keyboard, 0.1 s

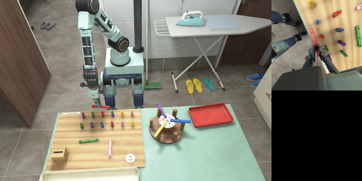R -267 1036 819, -1 100 -1, -6 -1 -100, 13. Base. Camera 1131, -2 74 67, 100 2 0

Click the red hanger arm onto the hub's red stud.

> d17 r14 s6 e8 x13
